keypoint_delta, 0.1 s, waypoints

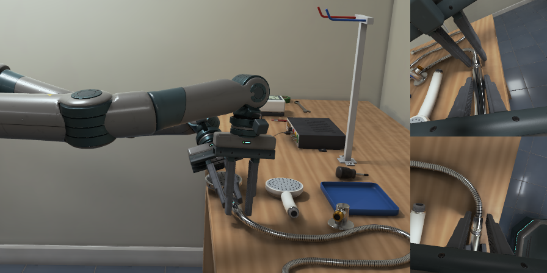R 90 496 1086, -4 99 -17, -99 -6 -12, 33. L 78 505 1157, 27 50 -82, -95 27 -15, 25. Camera 529, 1 29 96, 100 -4 0

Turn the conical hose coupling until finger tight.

R457504495578473514583508509 L499500500524494503477507496
